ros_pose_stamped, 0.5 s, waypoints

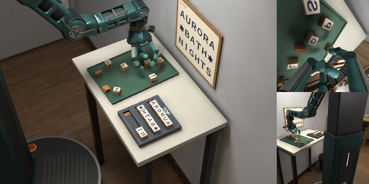R 495 116 58, 17 -48 -86, 30 -81 51, 39, tips 0 30 107, 24 14 152, -23 13 153. Base. Camera 391 -1190 1357, 4 67 -74, 100 -8 -2
pose: {position: {x: 0.4947, y: 0.1161, z: 0.0581}, orientation: {x: 0.949, y: 0.168, z: 0.044, w: 0.262}}
gripper: {position: 0.0391}
thumb: {thumb_x: 0.0000, thumb_y: 0.0296, thumb_z: 0.1066}
index: {index_x: 0.0236, index_y: 0.0136, index_z: 0.1522}
middle: {middle_x: -0.0231, middle_y: 0.0134, middle_z: 0.1526}
base: {forward: 0.0000, left: 0.0000, turn_left: 0.000}

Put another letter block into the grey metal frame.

pose: {position: {x: 0.5050, y: 0.1699, z: 0.0501}, orientation: {x: 0.953, y: 0.165, z: 0.042, w: 0.250}}
gripper: {position: 0.0387}
thumb: {thumb_x: 0.0000, thumb_y: 0.0295, thumb_z: 0.1067}
index: {index_x: 0.0235, index_y: 0.0133, index_z: 0.1526}
middle: {middle_x: -0.0236, middle_y: 0.0140, middle_z: 0.1533}
base: {forward: -0.0001, left: 0.0000, turn_left: 0.000}
